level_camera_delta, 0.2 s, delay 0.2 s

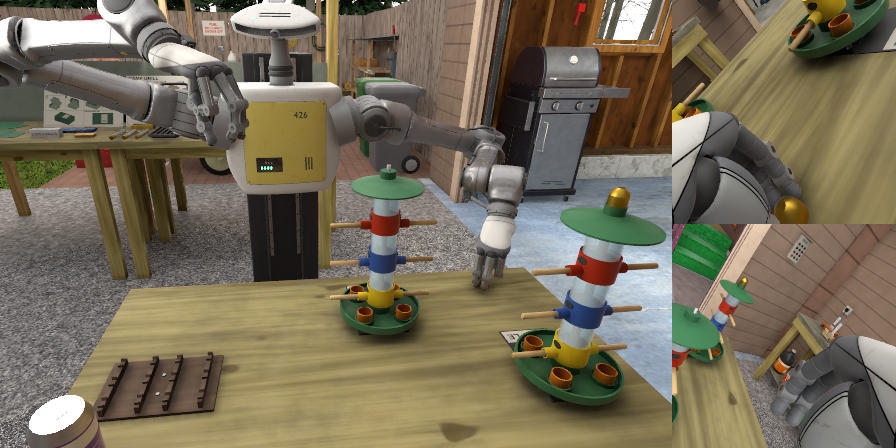R -174 131 633, 22 96 -14, 81 -26 -52, 38, tips 14 24 134, 26 78 135, 7 78 136, -11 43 71. L 346 496 807, 0 100 0, 39 0 92, 21, tips 15 -32 134, 26 -68 135, 7 -70 135, -11 -44 71. Base. Camera 513, 1 41 91, 100 -1 0

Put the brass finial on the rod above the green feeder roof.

R500500500500500500501t500500500i500500500m500500500r500500500 L499492499500500500495t501497500i500503500m500506500r500500500 B500500500
